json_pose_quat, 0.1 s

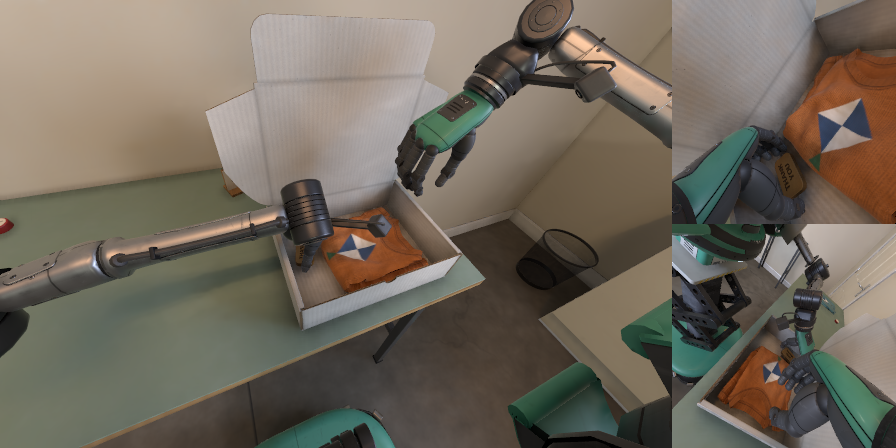R 409 -318 181, 0 -9 -100, -1 100 -9, 32, tips 15 23 124, 21 70 125, 4 70 125, -13 71 122, -28 72 109. L 458 -116 21, 0 12 -99, -94 34 4, 70, tips 15 -4 124, 21 -89 125, 4 -89 125, -13 -90 122, -28 -91 108. Base. Head -22 36. Camera 170 -33 421, 61 -30 -73, -37 -93 8
{"right": {"position": [0.409, -0.318, 0.181], "rotation": [0.002, 0.004, -0.999, 0.045], "gripper": 0.032, "thumb": [0.015, 0.023, 0.124], "index": [0.021, 0.070, 0.125], "middle": [0.004, 0.070, 0.125], "ring": [-0.013, 0.071, 0.122], "little": [-0.028, 0.072, 0.109]}, "left": {"position": [0.458, -0.116, 0.021], "rotation": [0.035, -0.574, 0.816, 0.051], "gripper": 0.070, "thumb": [0.015, -0.004, 0.124], "index": [0.021, -0.089, 0.125], "middle": [0.004, -0.089, 0.125], "ring": [-0.013, -0.090, 0.122], "little": [-0.028, -0.091, 0.108]}, "base": [0.000, 0.000, 0.000], "head": [-0.385, 0.630]}

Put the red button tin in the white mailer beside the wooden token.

{"right": {"index": [0.021, 0.071, 0.125], "ring": [-0.012, 0.071, 0.122], "little": [-0.028, 0.073, 0.109]}, "left": {"position": [0.458, -0.116, 0.023]}}
